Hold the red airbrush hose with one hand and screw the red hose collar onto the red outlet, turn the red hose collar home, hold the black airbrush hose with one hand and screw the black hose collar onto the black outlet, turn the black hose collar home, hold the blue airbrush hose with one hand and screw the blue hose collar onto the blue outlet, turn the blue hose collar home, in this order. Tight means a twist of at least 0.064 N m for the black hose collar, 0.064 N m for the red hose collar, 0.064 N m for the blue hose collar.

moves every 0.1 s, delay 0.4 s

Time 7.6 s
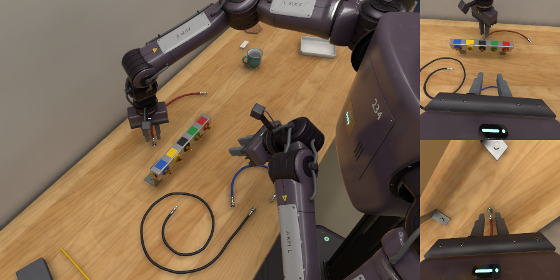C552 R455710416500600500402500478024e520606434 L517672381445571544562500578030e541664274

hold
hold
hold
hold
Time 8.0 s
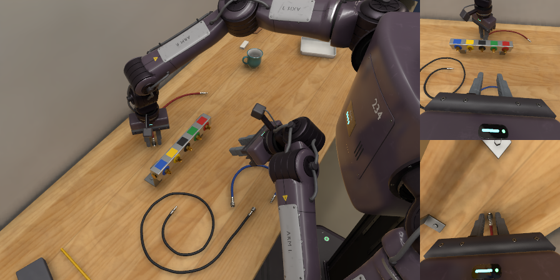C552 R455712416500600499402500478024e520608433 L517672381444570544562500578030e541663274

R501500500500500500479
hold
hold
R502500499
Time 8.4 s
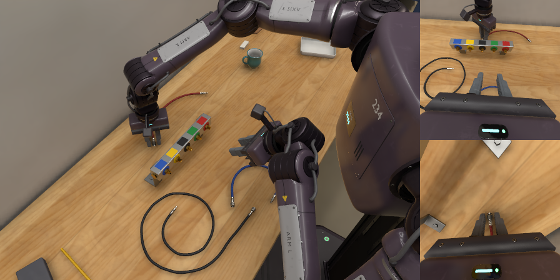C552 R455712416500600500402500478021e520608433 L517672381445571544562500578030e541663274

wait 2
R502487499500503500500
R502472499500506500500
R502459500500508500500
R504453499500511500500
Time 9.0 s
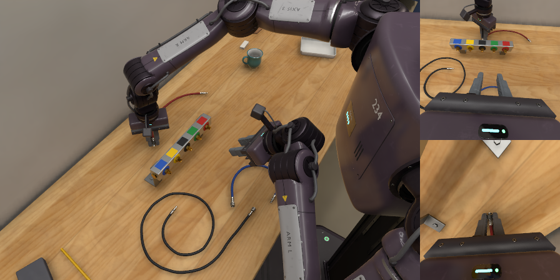C552 R455712416500600500402500478012e520608433 L517672381445571544562500578030e541663274

R511451497500518500500e508474514
R520455496501525500500e511473517 Le503501500
R531464494500532499500e515476520
R539473493500538499500e519476522
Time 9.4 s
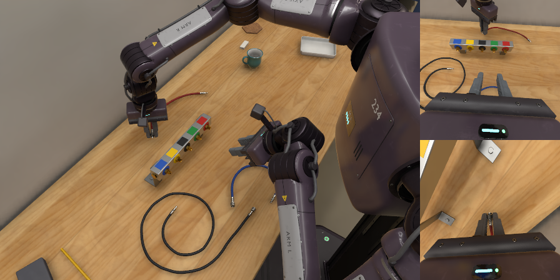C552 R456697416500600499400499491012e522600438 L517672381445571544562500578030e541663274

R545481493500540499500e521482523
R547485493500540500500e522486522
R548489494500540500500e522487519
R549492494500540499500e522493519
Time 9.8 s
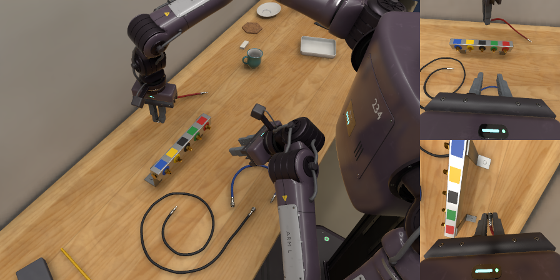C552 R468680414499600500407499537012e530588448 L517672381444571544562500578030e541663274

R550493494499540499500e522494517
R550493494500541499500e522496517
R550493494500541499500e521500515
R549493494500540499500e521507516
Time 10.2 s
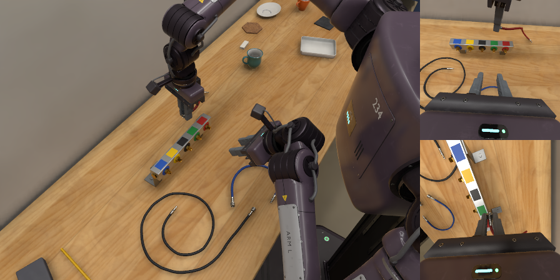C552 R489675411499600500446499584012e541583458 L517672381445571544562500578030e541663274

R549494494500540499500
R546498494500539500500
R531511494500534500500
R512527493500527499500 L500501501
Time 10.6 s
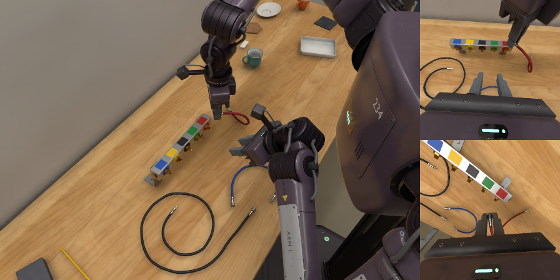C552 R510672409500600500505500600012e552583466 L517672381445571544562500578030e541663274

R492536494500516499500 L498506513500499500500
R477538496e476510487 L496512526500497500500
R468531503 L497518537500496500500
R466521508 L498521542500496500500
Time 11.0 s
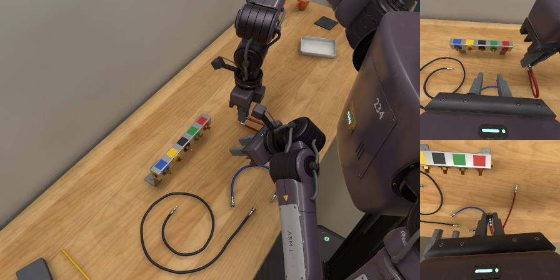C552 R524677407500600500553500585012e555588469 L517672382444570544562500578030e541663274

R473511509 L500517533
R483504507 L502512520
R491500504 L502508509
R495498501 L502504503
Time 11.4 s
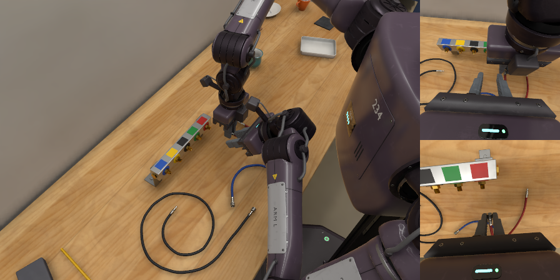C552 R511692408501600500557499582012e546592464 L515680397442571541558500582030e530658289

L501502501
R500499500
hold
hold
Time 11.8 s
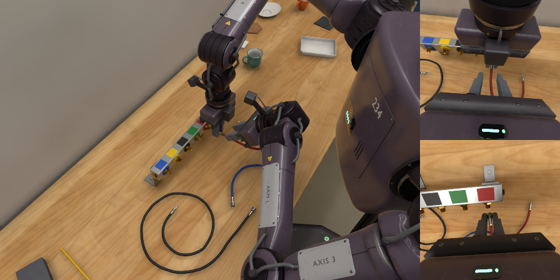C552 R505693410500600500557500582012e545592464 L515684403442571540557500582030e528656294

hold
hold
R497499501 L494504504500499500500
R494499503 L487510508
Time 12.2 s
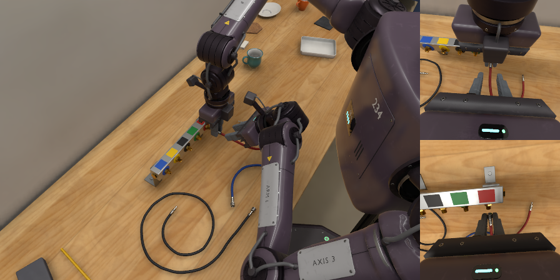C552 R505693411500600500557500582012e545592464 L515685403442571541558500582030e528656294

R494500503 L486511509
R496500501 L488510508500500500492
R498499500 L491509506
R499499500 L494507504
R499499501 L496506503
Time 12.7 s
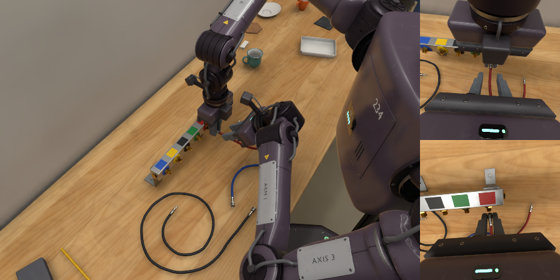C552 R503693412500600500557500582012e545592464 L511688406442571540557500582030e527654297

R498499501 L496505502
hold
hold
L500500499500500500478
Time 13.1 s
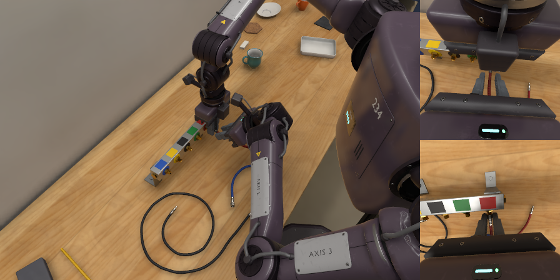C552 R502693412500600500557500582012e545592464 L507692409442571540557500582022e525653299

hold
hold
L501499499
hold
hold
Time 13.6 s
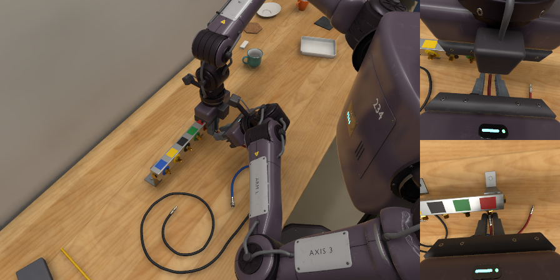C552 R502693412501600500557500582012e545592464 L506693409442571540557500582022e525652299

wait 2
R498499500501500501514 L500499499
R498499499501500501505
R496498495
R495499490
R494509490 L500499500
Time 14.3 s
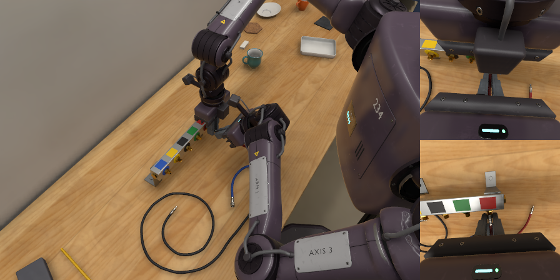C552 R502693412501600500557500582012e545592463 L507693409442571540557500582007e525652299

R496520492e492507495
R496526493e491510493
R497526494e494511496
R503516502498499501507e504508504
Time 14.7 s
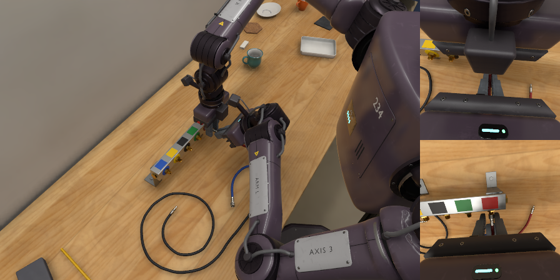C552 R502695412501600502557498582019e542593462 L506693409442571539557501582007e525653299

R508503510 L500499500
R509489511501500500500
R506477507
R506471506 L499499499500499501500
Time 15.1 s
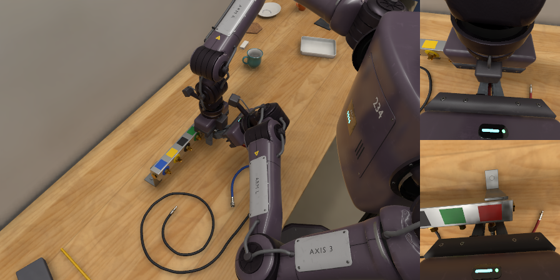C552 R502704412500600499557500582017e541597461 L506693410442571540557500582007e525652299

R504472504
R499483495
R493496486
R492510487 L499499499
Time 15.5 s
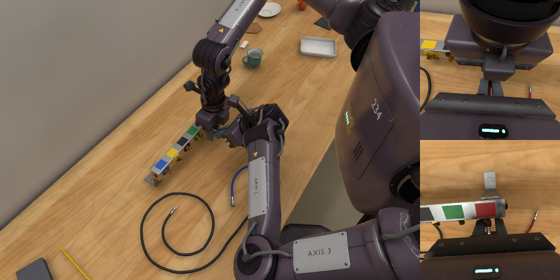C552 R502696413499600500556501583020e545594464 L506693410442571541557500582007e525652299

R494521492e487507490
R495527493e491509494
R497526494
R503516502499500501507
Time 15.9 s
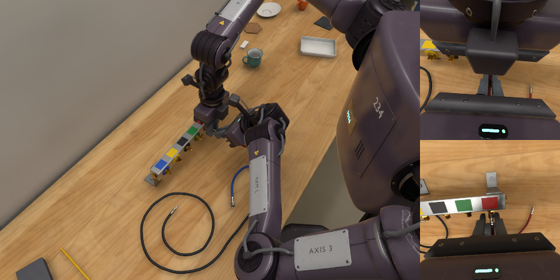C552 R502694412501600501557498582019e542593462 L506693410441571539556501583007e525652299

R508502511
R509488512 L500499500
R506477507
R505472506500500500500
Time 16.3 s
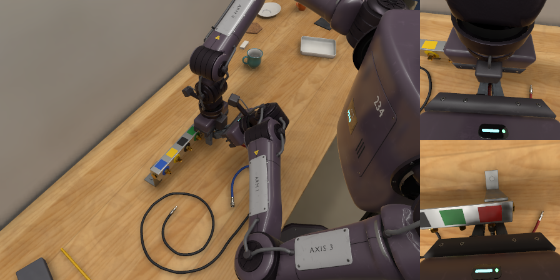C552 R502704412500600500557500582017e541597461 L506693410442571540557500582007e525652299

R504473504
R501483498
R497494492
R497498492
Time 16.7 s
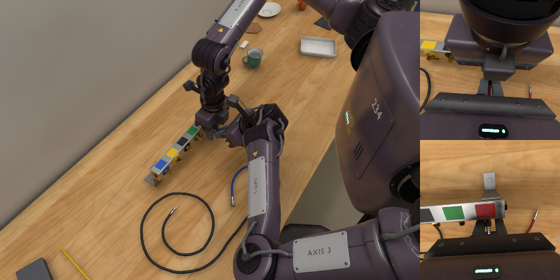C552 R502697413499600500556501583020e545594464 L506693410442571541557499582007e525652299

hold
hold
R499507496e494500495
R498515495
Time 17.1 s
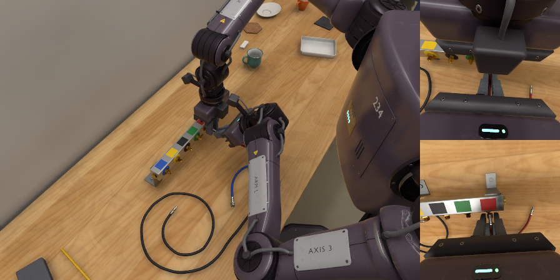C552 R501692412500600500557500582017e544592463 L506693410442571540557500582007e525652299

R498518495
R498518495
R498518495
R498516496
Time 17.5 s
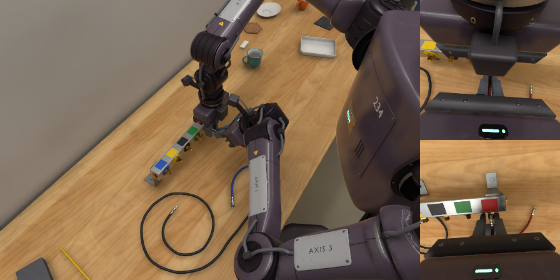C552 R501696412501600501557499582018e542593462 L506693410442571540557500582007e525652299

R503510501
R507502507
R507492508
R504484504
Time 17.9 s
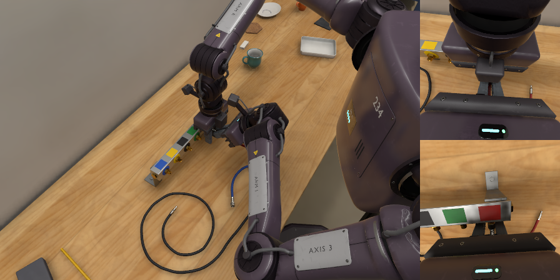C552 R501704412500600500557500582019e541596461 L506693410442571540557500582007e525652299

R504480503
R503478503 L500499498
R503479502
R503480501e503490501
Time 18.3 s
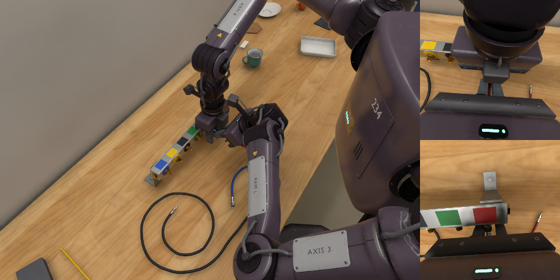C552 R502702413500600500557500582018e544596463 L506693410442571541557500582007e525652299

R499487496
R496497491 L500499499
R495506492
R498514495
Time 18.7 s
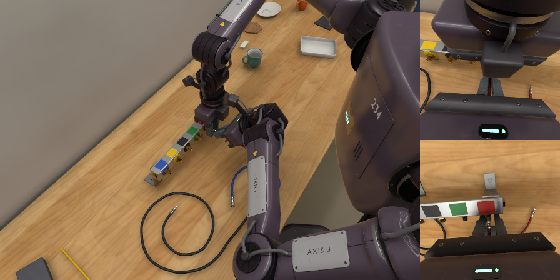C552 R502693413500600500557501582019e546592464 L506693410442571540557500582007e525652299

R498519496
R498521496
R499523496
R499521497
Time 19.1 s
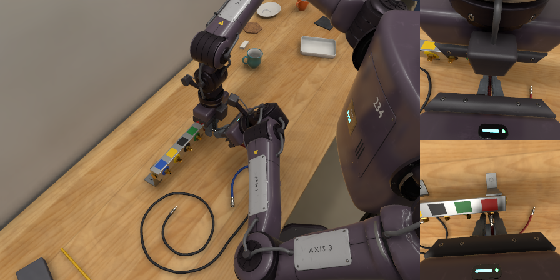C552 R501695412501600501557499582018e543592462 L506693410441571540557501582007e525652299

R503512501
R506504506
R505492506
R503484503
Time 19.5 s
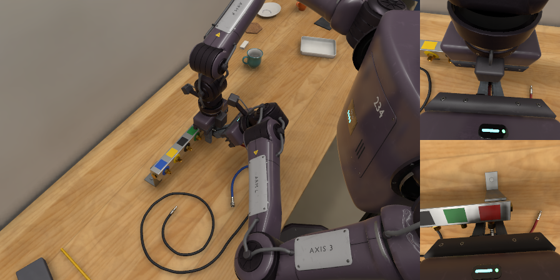C552 R501703412500600501557499582018e541596461 L506693410442571540557500582007e525652299

R503479502e506489504
R503479502e504489502 Le501502499
R503477502
R503479501
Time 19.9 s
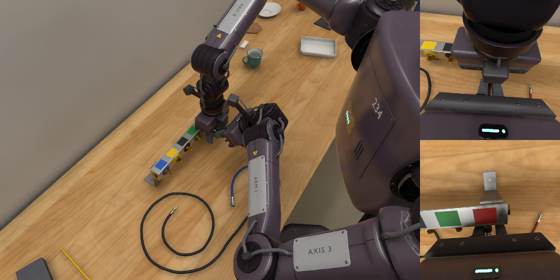C552 R502702413500600500557500582018e543596463 L506693410442571540557500582007e525652299

R501487499
R499496497
R499498497501500500482
hold
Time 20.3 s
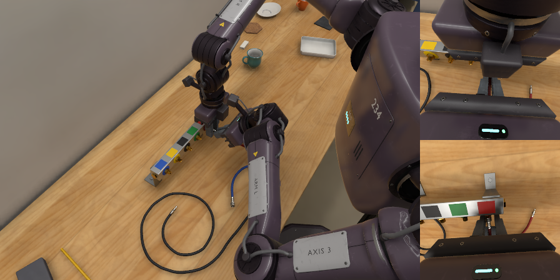C552 R502694413500600499557501582018e546592464 L506693410442571540557500582007e525652299

hold
hold
hold
hold
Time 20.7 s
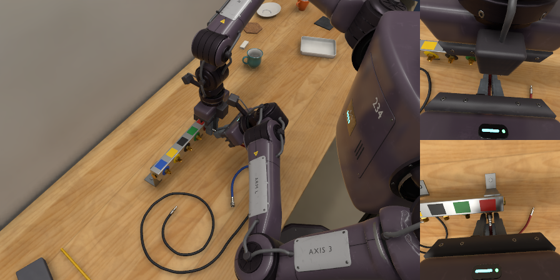C552 R502693413500600500557500582013e545592463 L506693410442571540557500582007e525652299

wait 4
R500500500
hold
R499500500
hold
R499500500500500500500
R499500500499500501500
R499500500494500505500
R499500499487500509500
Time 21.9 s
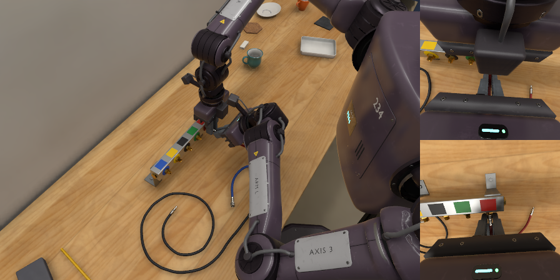C552 R502693413500600500557500582012e544592463 L506693410442571540557500582007e525652299

R499499499484500511500
R499499499484500511500
R499499499485501511500
R499499499485501511500
R499498499484500511500
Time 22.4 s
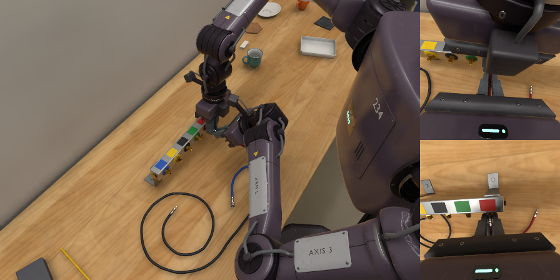C552 R501693413491599487556516581012e557595471 L506693410442571540557500582007e525652299

R499498499485500510515 L500499499500500500518
R500498500491500507513
hold
hold
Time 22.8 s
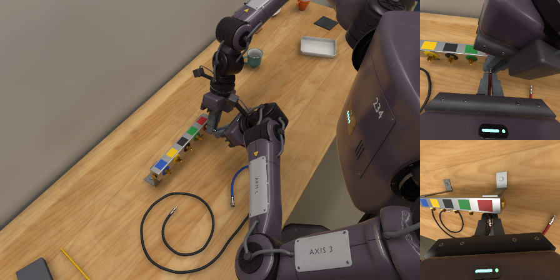C552 R501693412476590464551543574012e576600477 L506693410442571540557500582007e525652299

hold
hold
hold
hold
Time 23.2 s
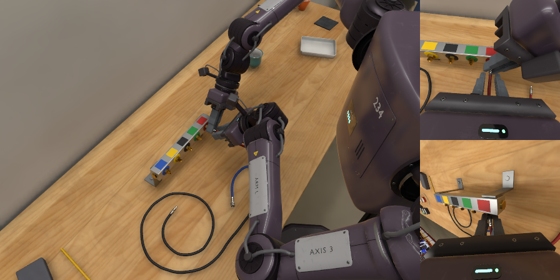C552 R501693412469583454547555569020e581602478 L505693410442571540557500582025e525652299

hold
L508488493500500500505
R501497500 L514477486
R504486504500501500500 L509474473500501500500
R507475505501503499505 L497476460500503500500
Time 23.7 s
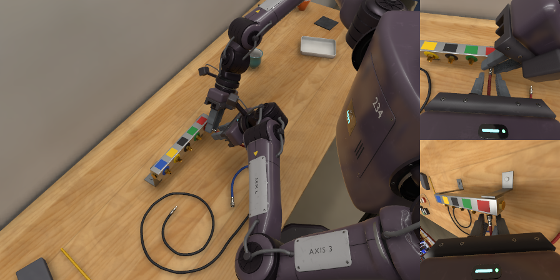C552 R501693412469583454547555569025e581602478 L506693410442571540557500582025e525652299

R511473489503513493500 L485484453500504500500
R516478471505524487500 L476492452500503500500
R515488463506528487500 L473496455500503500500
R513495462506528490500e443485489 L475497460500503500500e523508470
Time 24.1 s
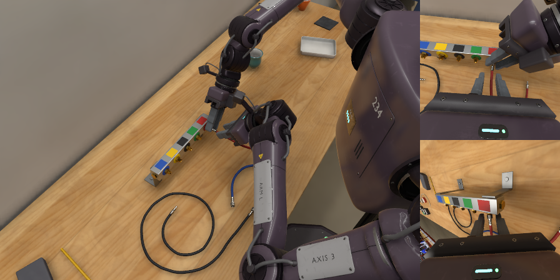C552 R502689414468583455548555568025e586602478 L508684402443571541558500581030e530657289

R513498463505528491500e431483480 L478496464500503501500e522507477
R513498463504528491500 L480496464500503501500e519503481
R514498462504527491500 L480496464500502500500
R515499458503529490500 L478495461500503500500
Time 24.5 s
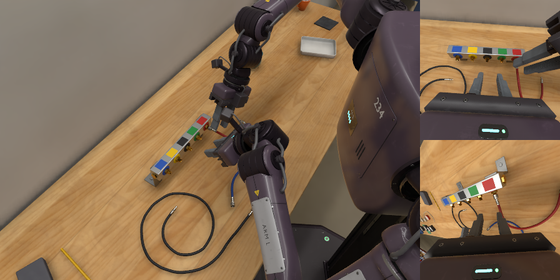C552 R507681402470591472577541549030e571597476 L498680382445571544562500578030e539661271

R517500454501532488500 L476495458500503500500
R519501450500534486500e449483433 L475496455500503500500
R520503448500536484500e460483431 L473495454500504500500
R519510450500535486500e471491436 L477495459500503500500
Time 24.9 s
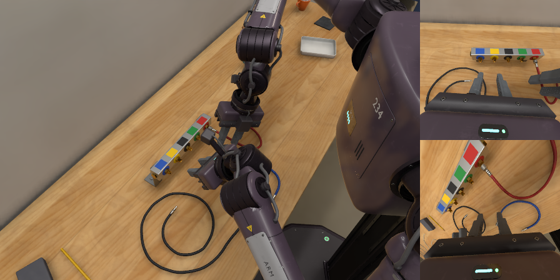C552 R513681386475596490595527515030e538590458 L488678366447571547566500575030e546661262

R517522455500531490500e479509445 L484496472500502500500
R513527466500524495500e485521461 L492498486
R508522480499515498500e492519478
R504513492499507500500
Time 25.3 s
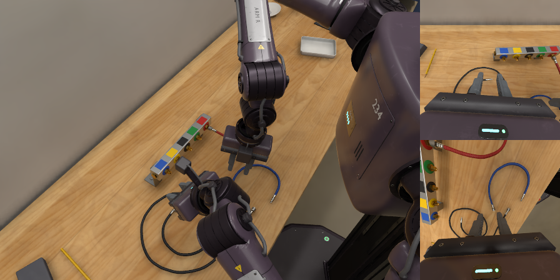C552 R520682363493600499593506464030e519585428 L476676346449571550570500572030e547654249

L502499502
R502500500
hold
R501500500500500500500
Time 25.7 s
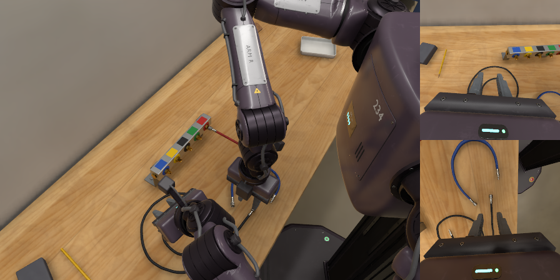C552 R524692350500600500578500437030e515592416 L473676340450571550571500571030e547653247

hold
hold
L501500503
R501499501
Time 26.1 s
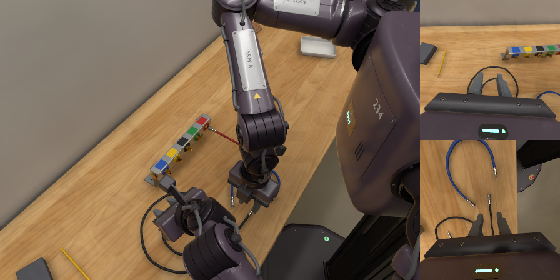C552 R525693350500600500577500436030e515592415 L473676341450571550571500571030e547652247

L501499502
hold
hold
R505510506500500500494
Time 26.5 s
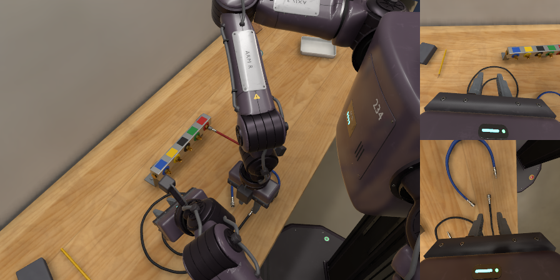C552 R525693350500600500577500436030e515593415 L473676341450571550571500571030e547653247

R509521511
R510532513
R510537512
R507531508
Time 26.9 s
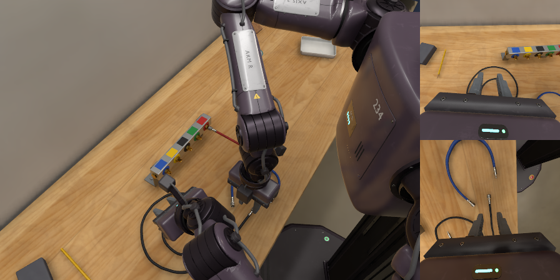C552 R525695351500600500577500436030e515594416 L473676341450571550571500571030e547653247

R503521503
R501511501e500505497
R500504500
R501501500500500500497
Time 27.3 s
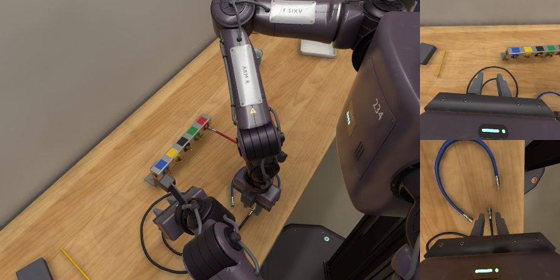C552 R529709355500600500577500436024e515603417 L473676341450571550571500571030e547653247

hold
R501499501
R501499501500500500476
hold
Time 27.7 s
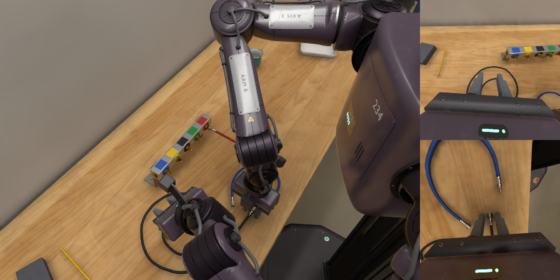C552 R529712355500600500577500436024e514605416 L473676341450571550571500571030e547653247

hold
hold
hold
hold
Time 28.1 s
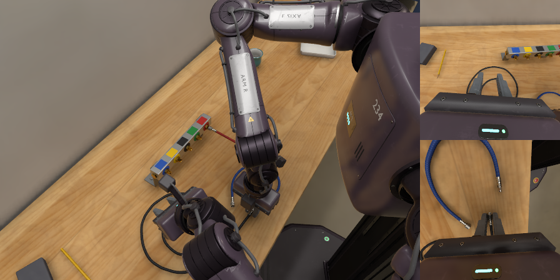C552 R529712355500600500577500436012e515604416 L473676341450571550571500571030e547653247

hold
hold
R501500502
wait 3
R502486501500497500500
R501471501500493500500
R499459503500488500500
R496454506500482500500e505464512
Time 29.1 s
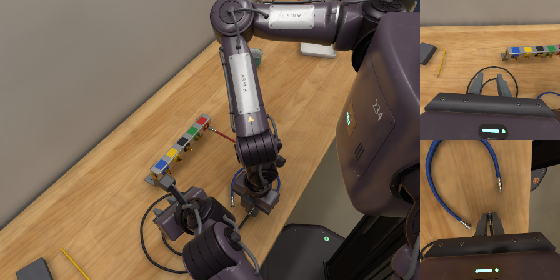C552 R529712355500600500577500436012e515604417 L473676341450571550571500571030e547653247

R487461514500472500500e508463520
R478471522500464500500e512469525
R473481527500460500500e514475527
R471489529500459500500e514481524 L503500503
